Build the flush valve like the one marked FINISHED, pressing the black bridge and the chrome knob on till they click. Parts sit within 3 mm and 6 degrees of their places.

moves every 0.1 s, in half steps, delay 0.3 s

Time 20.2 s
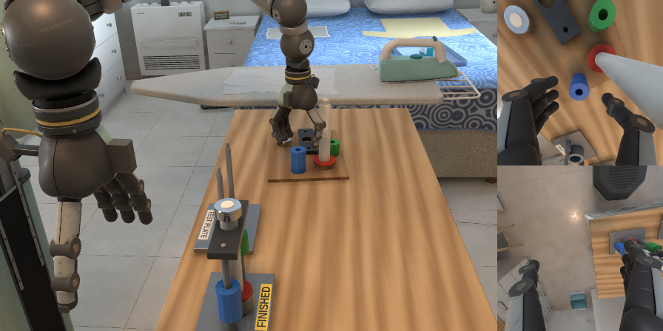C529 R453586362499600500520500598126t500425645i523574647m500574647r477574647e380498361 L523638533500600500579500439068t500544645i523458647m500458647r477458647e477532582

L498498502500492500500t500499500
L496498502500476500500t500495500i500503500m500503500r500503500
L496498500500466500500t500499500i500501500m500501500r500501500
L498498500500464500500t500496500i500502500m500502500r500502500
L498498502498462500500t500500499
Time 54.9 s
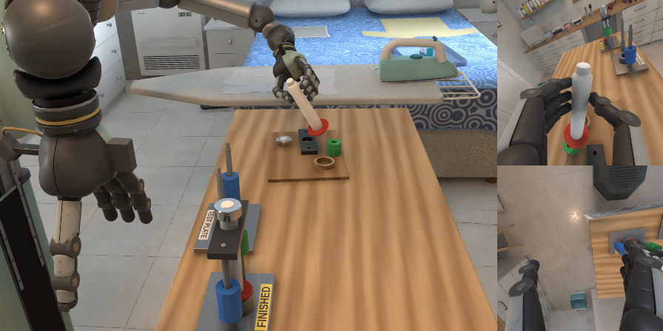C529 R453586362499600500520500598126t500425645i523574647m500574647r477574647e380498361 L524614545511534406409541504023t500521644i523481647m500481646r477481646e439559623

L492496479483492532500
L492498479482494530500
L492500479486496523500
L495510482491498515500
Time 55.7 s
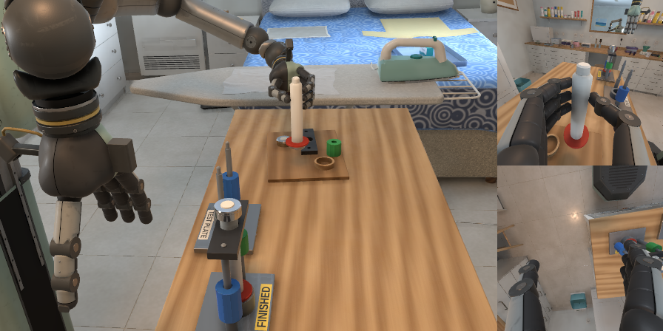C529 R453586362499600500520500598126t500425645i523574647m500574647r477574647e380498361 L522614536511515402401499489023t500521644i523481647m500481646r477481646e439566622

hold
L498508500
L498520500
L500530500
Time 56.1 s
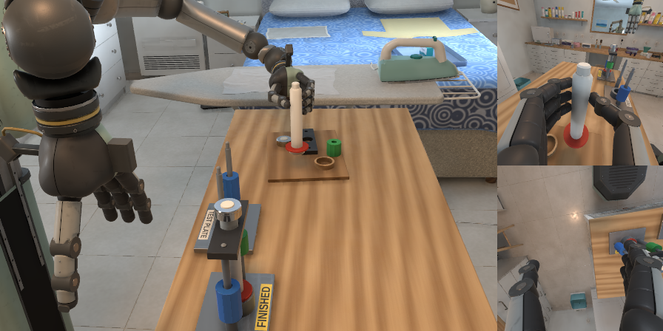C529 R453586362499600500520500598126t500425645i523574647m500574647r477574647e380498361 L522615535511515402401499489023t500521644i523481646m500481646r477481646e439566622

L500534500
L498530500
L496520500
L498508502
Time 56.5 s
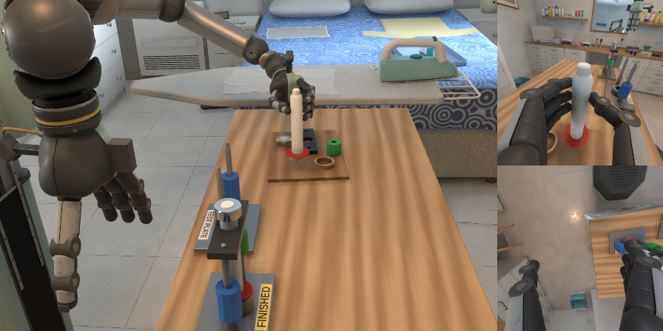C529 R453586362499600500520500598126t500425645i523574647m500574647r477574647e380498361 L522621535511515402401499489023t500521644i523481646m500481646r477481646e440568621

hold
hold
hold
hold
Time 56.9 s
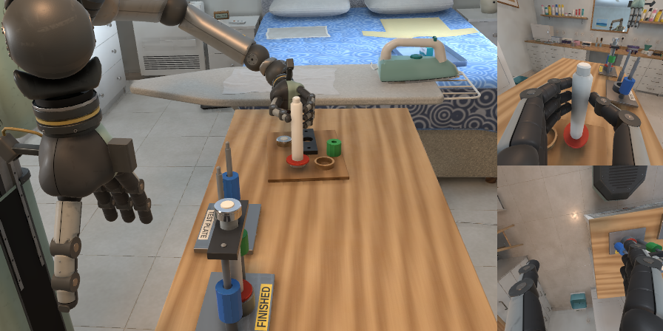C529 R453586362499600500520500598126t500425645i523574647m500574647r477574647e380498361 L522625536511515402401499489023t500521644i523481646m500481646r477481646e441571619

hold
L498502500498500498500
L498508500
L498510500498500500500
L498508500
L498508500
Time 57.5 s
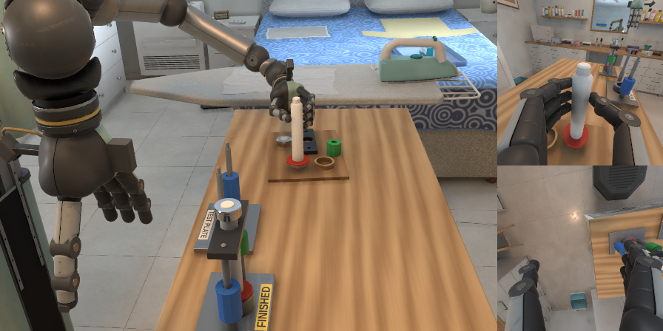C529 R453586362499600500520500598126t500425645i523574647m500574647r477574647e380498361 L522625536511514402401500489023t500521644i523481646m500481646r477481646e442571619

L498508500
L496508500
L496508500
L498498500
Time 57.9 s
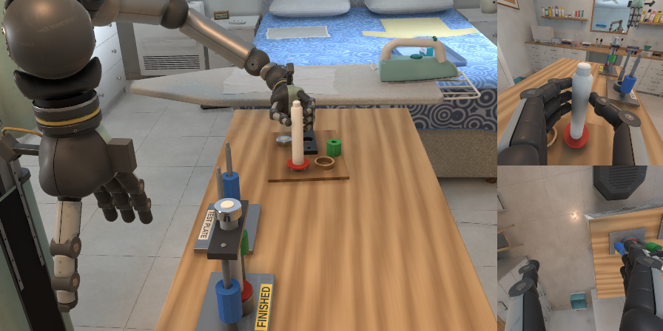C529 R453586362499600500520500598126t500425645i523574647m500574647r477574647e380498361 L522627536511513402401499489023t500521644i523481646m500481646r477481646e442573619

hold
L498498500
hold
hold
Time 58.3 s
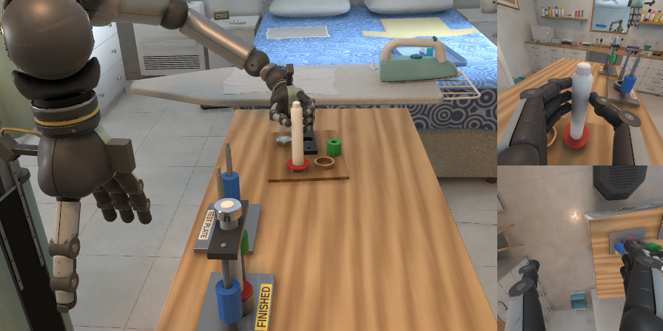C529 R453586362499600500520500598126t500425645i523574647m500574647r477574647e380498361 L522628536511514402401499489023t500521644i523481646m500481646r477481646e442573618

hold
Lt500494498i500504499m500504499r500503499
Lt500499500i500501500m500501500r500501500
Lt500501500i500499500m500499500r500499500
hold
Lt500501500i500499500m500499500r500499500
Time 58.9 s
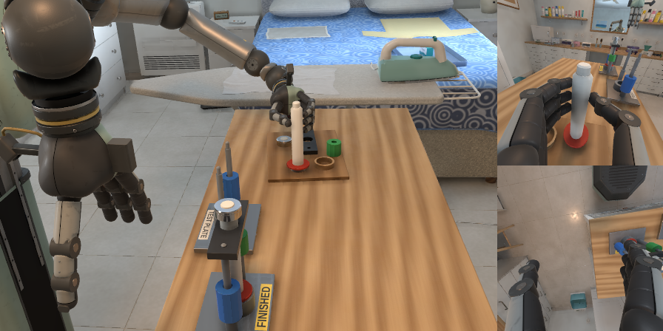C529 R453586362499600500520500598126t500425645i523574647m500574647r477574647e380498361 L522628536511514402401499489023t500522645i523481646m500481646r477480646e442573618

Li500499500m500499500r500499500
Lt500504500i500495500m500495500r500495500
Lt500509500i500491500m500491500r500492500
Lt500512500i500488500m500489500r500489500
Lt500513500i500488500m500488500r500488500
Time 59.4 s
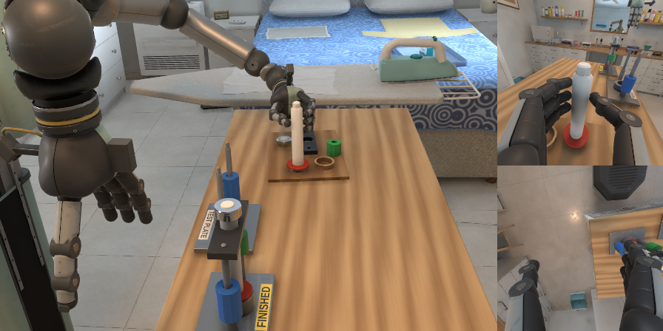C529 R453586362499600500520500598126t500425645i523574647m500574647r477574647e380498361 L522628536511514402401499489027t500524645i523479647m500479647r477479646e442573618

Lt500512500i500488500m500488500r500488500
Lr500491500
hold
hold
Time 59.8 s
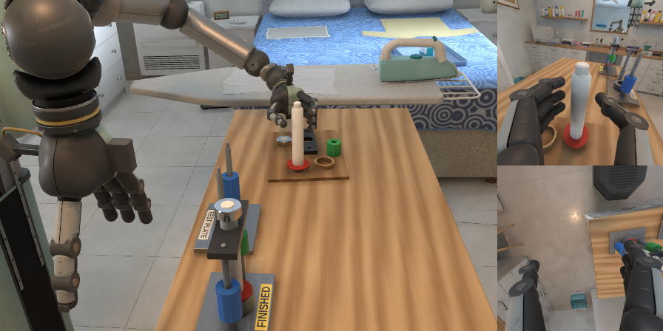C529 R453586362499600500520500598126t500425645i523574647m500574647r477574647e380498361 L522628536511514402401499489050t500535645i523467647m500467647r477467646e442573618

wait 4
L497498506
L498496518
L497494532
L498492544
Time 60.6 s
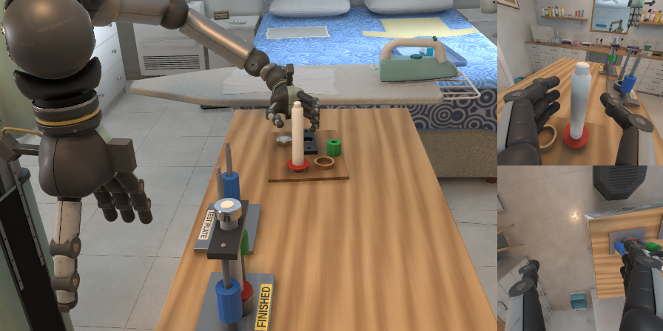C529 R453586362499600500520500598126t500425645i523574647m500574647r477574647e380498361 L522628536511514402401499489063t500541645i523461647m500460647r477460646e442573618

L500492546506500501500
L503492536518500502500
L508494527528500504500
L514496521533500507500
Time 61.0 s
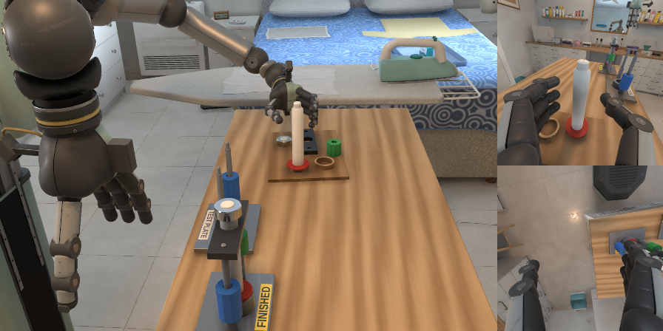C529 R453586362499600500520500598126t500425645i523574647m500574647r477574647e380498361 L522627542511514402401499489063t500541645i523461647m500460647r477460646e441571620

L518498519537500507500
L521500514537498507500
L523500508537498507500
L524502504537498507500
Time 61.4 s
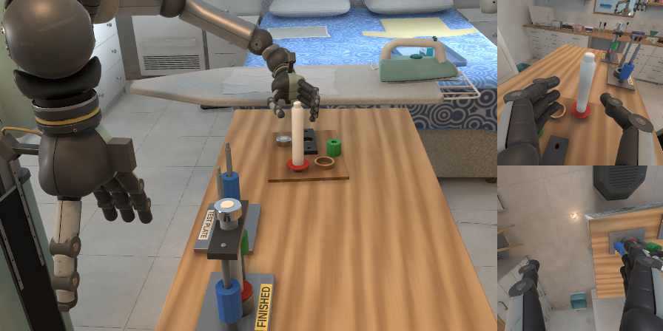C529 R453586362499600500520500598126t500425645i523574647m500574647r477574647e380498361 L524626549511531406401498488063t500541645i523461647m500460647r477460646e441564621

L526502502537500507500
L524504502537498507500
L526504500537498505500e545472466
L526504498537498505500
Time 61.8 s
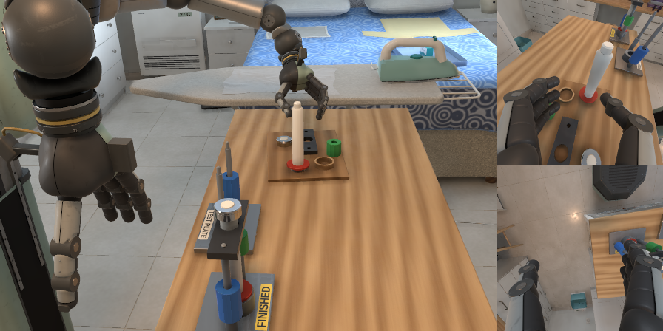C529 R453586362499600500520501598126t500425645i523574647m500574647r477574647e380498361 L529628552510556418401496486063t500541645i523461647m500460647r477460646e447558618

L524504498537498507500
L524508498537496507500
L526508498537496505500
L524510498537498505500
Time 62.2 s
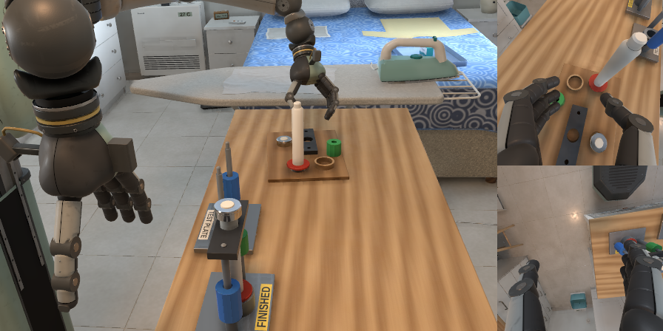C529 R453586362499600500520501598126t500425645i523574647m500574647r477574647e380498361 L535629552507576436401496484063t500541645i523461647m500460647r477460646e457553611

L522512498537498505500
L520516496537496505500
L518518495536496503500
L514520495536496503500
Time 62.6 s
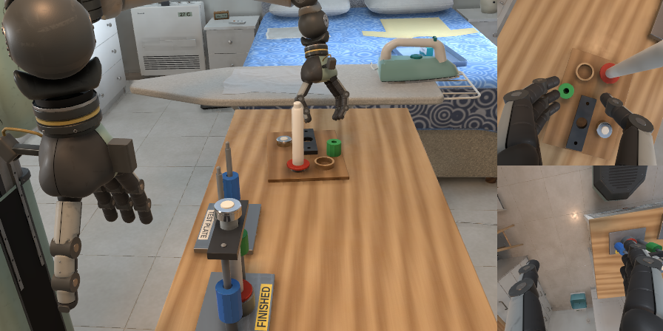C529 R453586362499600500520500598126t500425645i523574647m500574647r477574647e380498361 L542632553504592462402496480063t500541645i523461647m500460647r477460646e470548597

L512524497534496503500
L510528495528498504500
L506530496520498502500
L500528498
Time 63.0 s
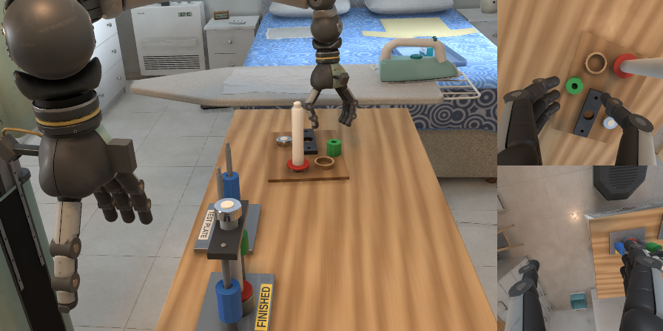C529 R453586362499600500520500598126t500425645i523574647m500574647r477574647e380498361 L546636553502599485403498477063t500541645i523461647m500460647r477460646e476546587

L496522500
hold
hold
L498498500
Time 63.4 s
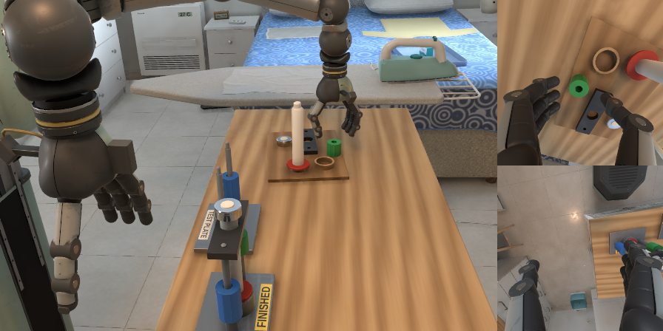C529 R453586362499600500520500598126t500425645i523574647m500574647r477574647e380498361 L547643552500600500403500475063t500541645i523461647m500460647r477460646e481548576

hold
L498508500t500497500i500503500m500503500r500503500
L500524502t500493500i500507500m500507500r500507500
L502532504t500490500i500510500m500510500r500510500e508512479
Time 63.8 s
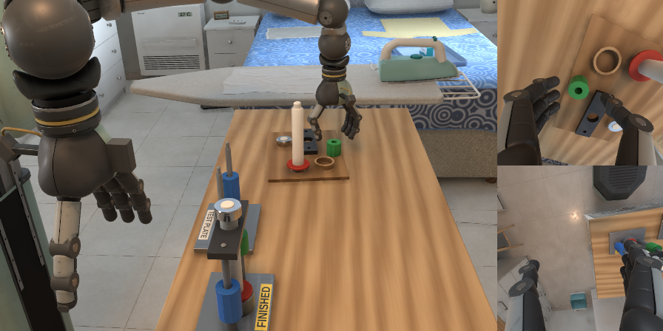C529 R453586362499600500520500598126t500425645i523574647m500574647r477574647e380498361 L547644552500600500403500475063t500541645i523461647m500460647r477460646e481549576

L502532502t500488500i500512500m500512500r500512500e506512479
L500522500t500488500i500512500m500512500r500512500e505516486
L496510502t500488500i500512500m500512500r500512500
Lt500488500i500511500m500511500r500512500
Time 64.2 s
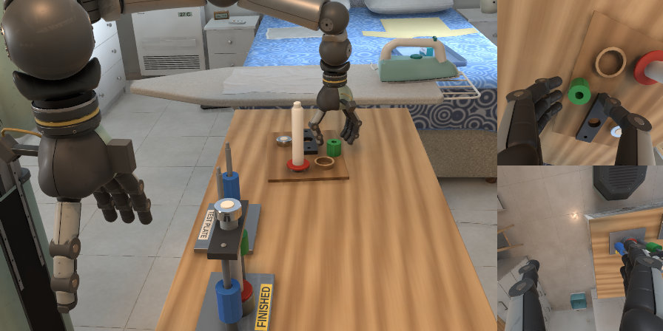C529 R453586362499600500520500598126t500425645i523574647m500574647r477574647e380498361 L548649552500600500403500475053t500537645i523466647m500466647r477466647e482551574

Lt500496499i500502499m500502499r500501500
L498498500t500491497i500502499m500505498r500501499
Lt500486494i500503498m500510496r500502498
Li500504498r500504498
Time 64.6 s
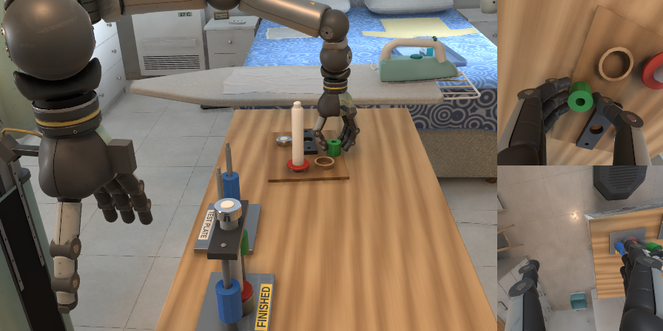C529 R453586362499600500520500598126t500425645i523574647m500574647r477574647e380498361 L548652552500600500403500475032t500525646i523479647m500476648r477479647e482553574

Lt500486495i500507498m500515496r500506498
Lt500488496i500505499m500517495
Lm500518495r500504499
hold
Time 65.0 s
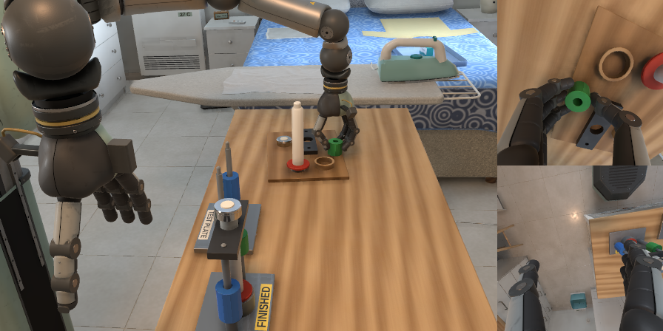C529 R453586362499600500520500598126t500425645i523574647m500574647r477574647e380498361 L548652552500600500403500475030t500521644i523483645m500474647r477482645e482553573

Lm500519495
hold
L498488502
L496468500
L494442499
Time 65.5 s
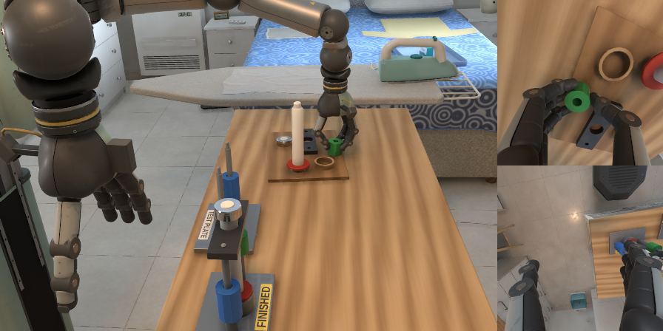C529 R453586362499600500520500598126t500425645i523574647m500574647r477574647e380498361 L548652552500600500403500475030t500521644i523487644m500474647r477484645e482553573

L492416497e497450506
L489398489500506500500e496424498
L482394481500516500500e492420499
L474396472500526500500e488424499
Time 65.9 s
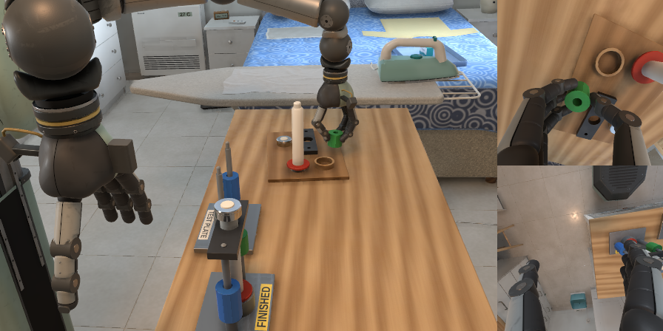C529 R453586362499600500520500598126t500425645i523574647m500574647r477574647e380498361 L548643552500600500403500475030t500521644i523487644m500474647r477484645e481550575

L465402463498532500500e486428497
L458412451498536500500e483430493
L451424442498536500500e483434489
L442436431498536500500
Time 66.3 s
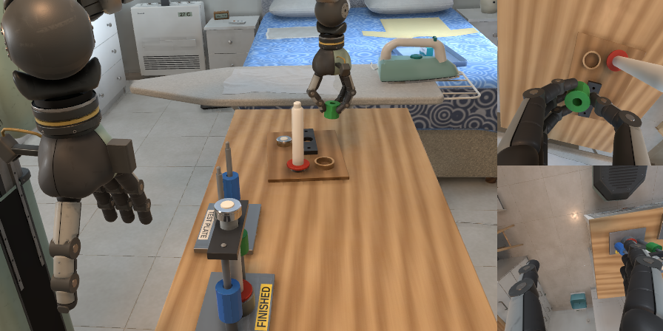C529 R453586362499600500520500598126t500425645i523574647m500574647r477574647e380498361 L544621547501600499401501489030t500521644i523487644m500474647r477484645e479533578

L438452425498536500500
L435462421498536500500e490460479
L433474419498536500500e492458473
L431482417498536500500e496472474
